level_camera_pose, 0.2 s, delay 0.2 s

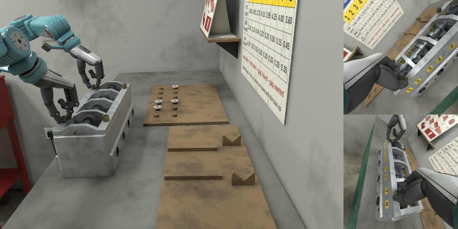R -293 282 711, 0 100 0, 62 0 79, 3, tips 16 33 125, 16 60 126, 6 43 74. L -287 281 1000, 0 100 0, -99 0 14, 4, tips 15 -33 125, 16 -61 126, 6 -43 74. Base. Camera 430, -2 38 93, 100 4 0
R427570428500600500562500579003t500500500i500500500m500500500 L428570500500600500401500514004t500500500i500500500m500500500 B500500500

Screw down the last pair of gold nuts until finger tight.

R427571428500600500590500543000t500508497i500494498m500500495 L428571500500600501418500557000t502485494i503516494m500500497
